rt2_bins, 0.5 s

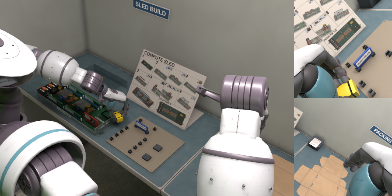R 429 -545 532, 0 0 -100, 100 0 0, 119, tips 21 -14 152, 30 130 154, 6 130 155. L 638 161 83, 0 0 -100, -95 32 0, 26, tips 22 -34 153, 34 -80 155, 9 -81 154. Base. Camera -206 -756 1133, 60 52 -60, 67 -75 2

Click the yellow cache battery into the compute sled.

0 128 128 128 128 128 128 0 128 128 128 128 128 128 128 128 128 142 205 119 128 129 187 230 128 128 128 128 128 128 128 128 128 128 128 128
